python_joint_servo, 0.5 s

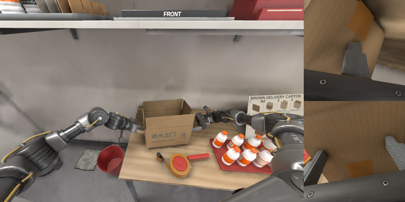R joints 56 65 -90 70 -14 73 -131, 501 -390 111, 13 98 -16, 98 -15 -10, 100. L joints 65 12 -73 84 -54 -10 90, 556 -90 108, 11 -69 -71, 84 44 -30, 0. Torso joints 752. Base. Head -17 38. Camera 133 -26 661, 76 -23 -61, -30 -96 0
right.servo_j([0.980, 1.130, -1.564, 1.217, -0.242, 1.277, -2.278])
right.gripper.move(0.100)
left.servo_j([1.142, 0.217, -1.276, 1.462, -0.946, -0.179, 1.567])
left.gripper.move(0.000)
torso.move(0.752)
base.move(0.000, 0.000, 0.000)
head.move(-0.300, 0.659)

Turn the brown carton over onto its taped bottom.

right.servo_j([0.968, 1.103, -1.614, 1.076, -0.215, 1.392, -2.310])
left.servo_j([1.117, 0.287, -1.292, 1.469, -0.907, -0.128, 1.509])
